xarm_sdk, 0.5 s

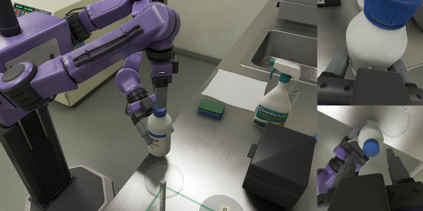R 560 50 251, 0 0 -100, 60 -80 0, 61. L 562 49 98, 79 -36 -50, -42 -91 0, 71. Camera 851 -455 708, -38 66 -65, 86 50 0
right.set_servo_cartesian([560.1, 49.9, 250.7, -179.9, 0.1, 37.2])
right.set_gripper_position(552)
left.set_servo_cartesian([561.7, 48.7, 97.8, 179.9, -59.7, -24.4])
left.set_gripper_position(642)

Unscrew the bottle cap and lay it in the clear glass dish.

right.set_servo_cartesian([559.3, 49.2, 241.0, -179.9, 0.0, 37.2])
left.set_servo_cartesian([561.1, 48.7, 99.0, 179.9, -59.9, -24.4])
left.set_gripper_position(552)
